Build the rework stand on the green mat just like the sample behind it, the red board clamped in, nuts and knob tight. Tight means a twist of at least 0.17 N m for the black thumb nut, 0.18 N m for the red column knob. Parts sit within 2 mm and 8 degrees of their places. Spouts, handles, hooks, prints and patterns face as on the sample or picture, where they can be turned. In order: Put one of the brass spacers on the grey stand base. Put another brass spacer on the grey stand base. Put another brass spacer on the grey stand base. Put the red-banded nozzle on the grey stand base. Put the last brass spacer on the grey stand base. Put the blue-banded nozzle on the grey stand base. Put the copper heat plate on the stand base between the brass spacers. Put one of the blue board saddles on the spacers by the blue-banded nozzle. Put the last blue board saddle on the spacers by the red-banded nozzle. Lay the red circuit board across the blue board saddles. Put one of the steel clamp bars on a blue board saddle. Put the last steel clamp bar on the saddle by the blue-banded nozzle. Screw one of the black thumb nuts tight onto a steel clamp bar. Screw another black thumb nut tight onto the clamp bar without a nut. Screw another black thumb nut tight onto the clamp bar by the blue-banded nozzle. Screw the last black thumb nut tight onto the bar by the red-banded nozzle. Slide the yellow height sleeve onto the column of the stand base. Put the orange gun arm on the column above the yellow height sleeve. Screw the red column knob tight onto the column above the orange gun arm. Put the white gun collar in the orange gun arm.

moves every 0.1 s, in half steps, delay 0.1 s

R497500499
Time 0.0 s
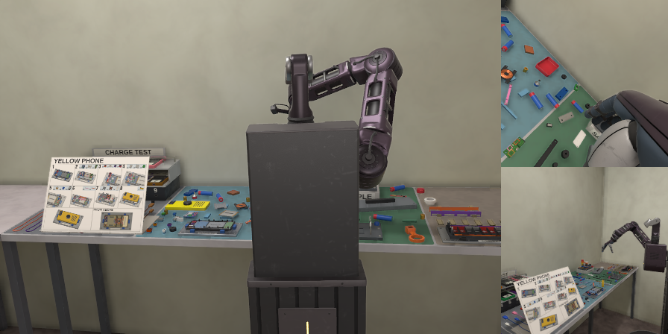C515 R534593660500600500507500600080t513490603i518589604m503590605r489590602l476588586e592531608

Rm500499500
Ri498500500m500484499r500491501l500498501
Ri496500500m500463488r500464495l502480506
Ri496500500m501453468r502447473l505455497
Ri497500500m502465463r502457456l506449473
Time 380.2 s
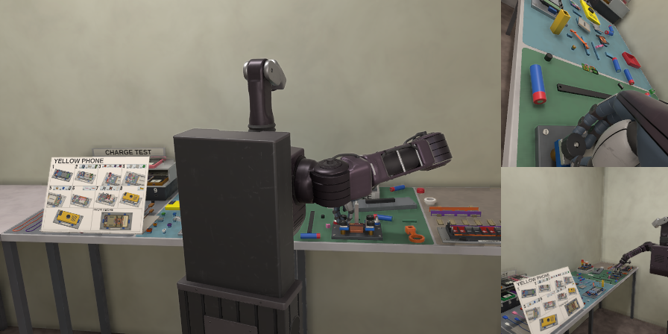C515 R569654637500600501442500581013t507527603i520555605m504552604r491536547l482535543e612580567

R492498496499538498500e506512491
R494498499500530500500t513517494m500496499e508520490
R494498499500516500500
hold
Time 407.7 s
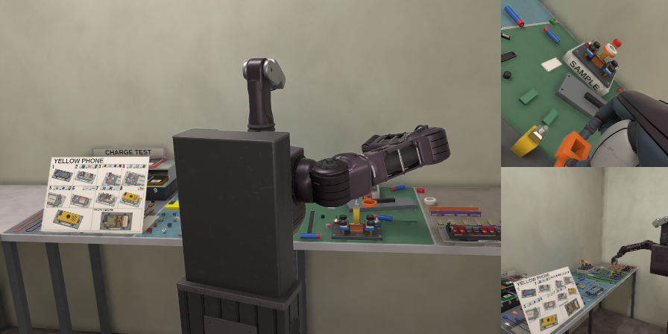C515 R588634654501600501515499599013t513521604i512556605m506537554r492536548l482535543e610576571

R477518506500504500500t501510498m500500499r499500499l501500500
R493512500l500500499
Rr500501499
Rt500507499i500492498
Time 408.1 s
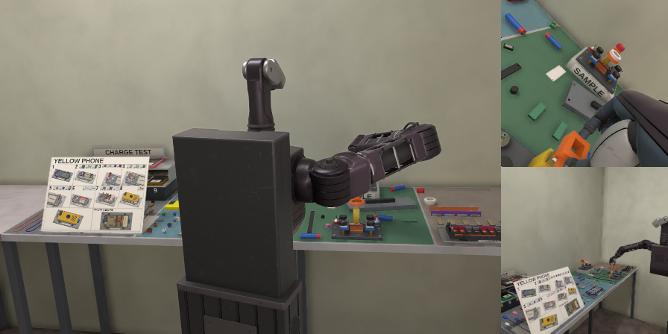C515 R584636656501600501517499598013t513521604i513556605m506537553r491536547l482535543e609577573

Rt500506499i500494498
R497500499t500505499i500495499m500500502r500499501l501500501
R497504499501502502500t500504499i501497499m500500503r500499502l501499502
R497506499499502503500r500499503l501499503
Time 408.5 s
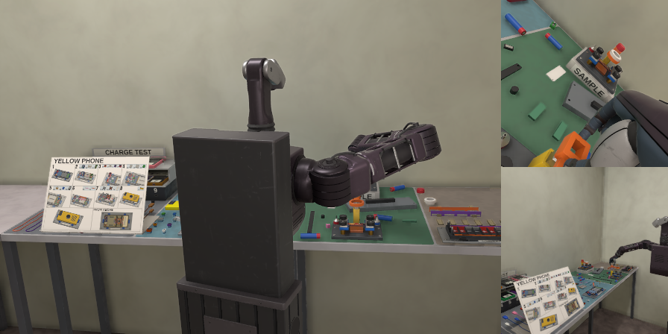C515 R583636656500600501517499598013t513521604i512556605m506537554r492536548l482535543e609577573

R499508498t500503499m500500503r500499503
R499508498t501506499i501494499
R499510498t501511498i501490498m500500499r500500499l500500499
R497512499t501512497i501489497
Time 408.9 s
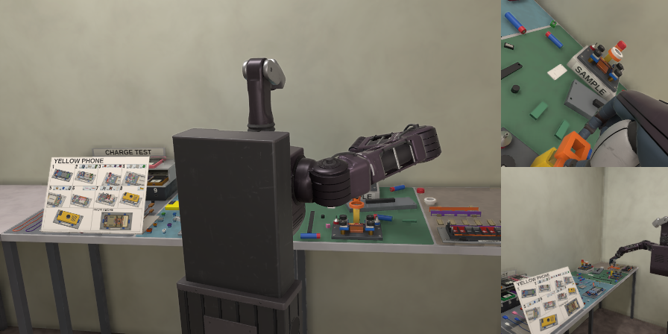C515 R583638656499600501518499598013t513521604i513556605m506537557r492535551l482534546e609579573

R497518499i501488497m500500498r500500498l500500498
R497522499t500509498i501490498m500500498r500501498l500501499
R497524499t500508498i501492498l500501499
R497520499t500507499
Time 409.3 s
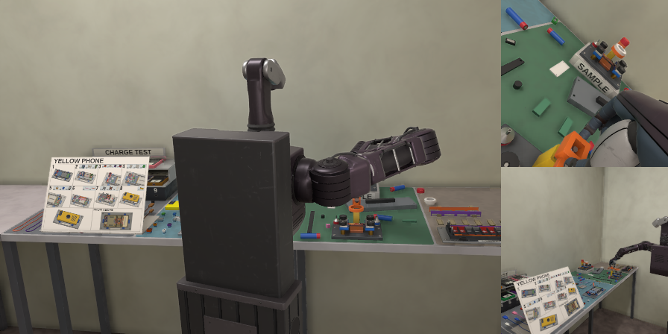C515 R583643656499600501518499598013t513521604i512556605m506537554r492535548l482534544e609581574

R497514499t500505499i501494499
R497508499t500504499i501496499m500500502r500500501l500500501
Rt500504499i501497499r500499502l501499502
Rt500503499m500500503r500499503
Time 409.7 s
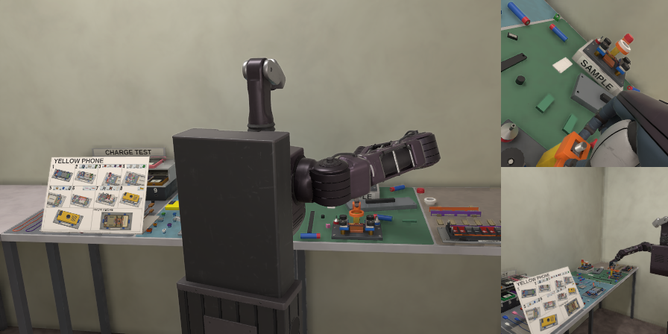C515 R583646656499600501518499598013t513521604i513556605m506537555r492536548l482535544e609583574

Rt500505499i500495499m500500503l500499502
Rt501509498i501491498m500500501l500500501
Rt500505499i500496499r500500499
Rt500499500i500501500m500500499r500500499l500500499
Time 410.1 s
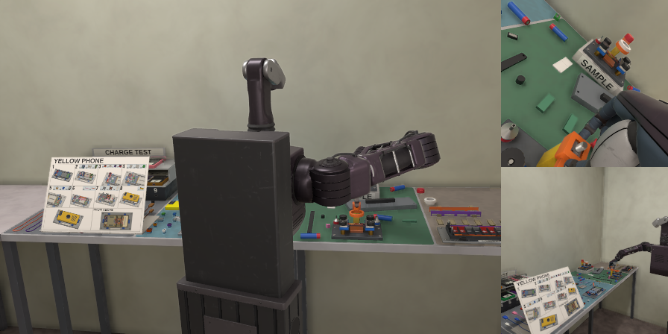C515 R583646656499600501518499598013t513521604i513556605m506537557r492535551l482534546e609583574

Rt500497500i500503500m500500499
Rt500495500i500504500
Ri500504500
Ri500504500m500500501r500500501l501500501
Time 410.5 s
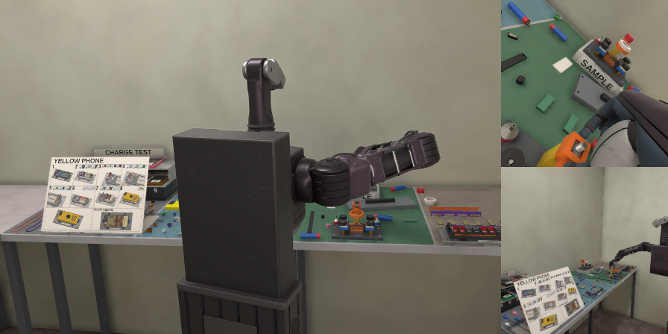C515 R583645656499600501518499598020t512517604i512560605m506537556r492535550l482533545e609583574

Rm500500504r500499503l501499502
Rm499500505r500499504
Ri500501500r500500504l500499502
Rm500500502r500500502
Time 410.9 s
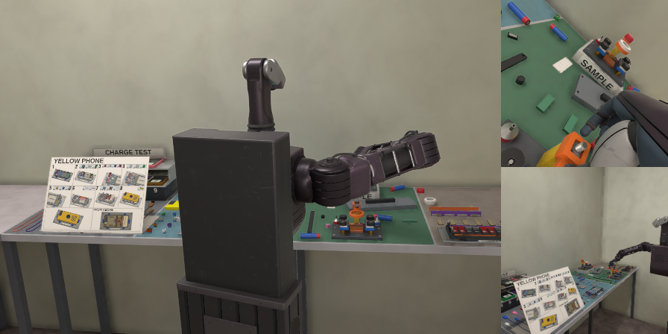C515 R583645656499600501518499598022t512516604i513563605m505537561r492534554l482532547e609583574

Rr500500502l500500502
Rm500500501
R499496498
R499492498l500500501
R497482499
